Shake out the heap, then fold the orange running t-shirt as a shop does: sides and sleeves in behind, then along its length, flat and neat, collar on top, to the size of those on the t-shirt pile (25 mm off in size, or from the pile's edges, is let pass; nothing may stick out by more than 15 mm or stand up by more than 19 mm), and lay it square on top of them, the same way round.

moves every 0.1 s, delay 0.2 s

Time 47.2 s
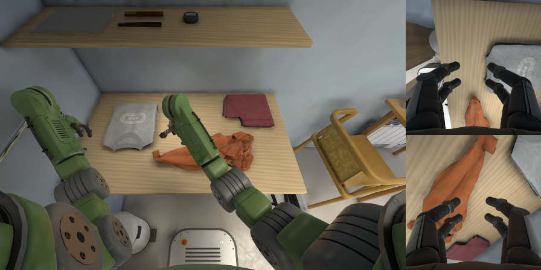C556 R482664365496598519433483573046t519469646i518531646m482530647r482470647e525624290 L375653348495600506500494600050t518533646i518467647m482467647r482533647e424615286 E500556

R552495506498499498500
R551495506497499498500
R550497505497499497500
R548497505
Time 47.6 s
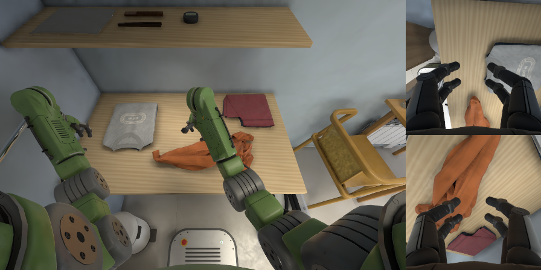C556 R504661368498599516432487572046t519469646i518531646m482530647r482470647e534625290 L375653348494600506500494600050t518533646i518467647m482467647r482533647e424615286 E500556

R547499505498500498500
R546499504498499499500
R546500503498499499500
R546501503498499499500
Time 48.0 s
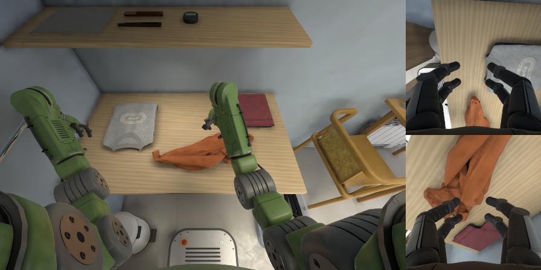C556 R523661370500599513431490571046t519469646i518531646m482530647r482470647e541624291 L375653348494600506500494600050t518533646i518467647m482467647r482533647e424615286 E500556

R545502503e516495502 Le500501501
R544503502498499500500
R541503501
R536503501499499499500
